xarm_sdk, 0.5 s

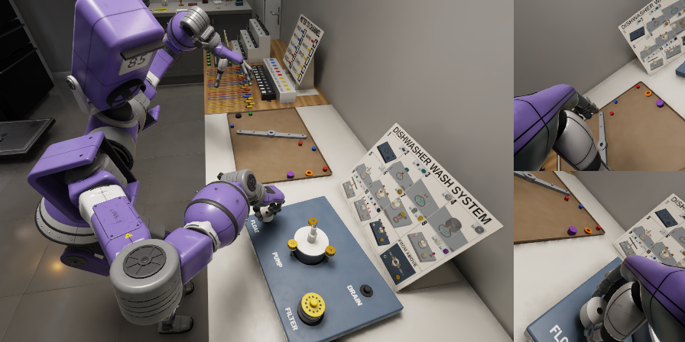R 468 -166 91, 0 -1 -100, 88 48 0, 33, tips 15 21 124, 23 69 126, 6 69 125, -10 43 56. L 419 238 333, 0 0 -100, -100 0 0, 96, tips 15 12 123, 21 -106 124, 4 -106 125, -13 -107 122. Base. Camera 359 -679 730, 11 74 -66, 99 -16 -1
right.set_servo_cartesian([468.3, -165.9, 91.2, -179.7, 0.2, 118.7])
right.set_gripper_position(292)
right.move_thumb(14.7, 21.1, 124.3)
right.move_index(23.4, 68.9, 125.7)
right.move_middle(5.8, 69.3, 125.2)
right.move_ring(-10.0, 42.8, 55.9)
left.set_servo_cartesian([418.6, 238.4, 333.3, 180.0, 0.0, -89.9])
left.set_gripper_position(850)
left.move_thumb(15.1, 12.0, 123.1)
left.move_index(21.1, -105.7, 124.2)
left.move_middle(4.0, -106.2, 125.3)
left.move_ring(-12.5, -106.9, 121.6)
base.move(0.0, 0.0, 0.0)

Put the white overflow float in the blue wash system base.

right.set_servo_cartesian([467.4, -166.1, 70.8, -179.7, 0.2, 118.6])
right.set_gripper_position(161)
right.move_thumb(16.1, 32.2, 122.3)
right.move_index(22.7, 62.2, 124.1)
right.move_middle(5.6, 64.2, 124.2)
base.move(0.0, 0.1, 0.0)
